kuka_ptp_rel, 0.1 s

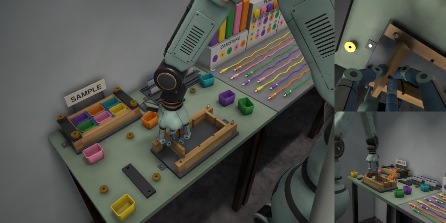R joints -25 21 123 -7 28 122, 342 177 863, 0 2 -100, -1 -100 -2, 4, tips 0 -13 146, 5 7 143, -5 7 143. Torso joints 251. Base. Camera -93 534 1496, 59 -46 -67, -65 -76 -5

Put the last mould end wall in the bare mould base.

PTP_REL {A1 0.07, A2 0.95, A3 0.04, A4 -0.22, A5 -0.99, A6 0.18}
GRIP(27.4)
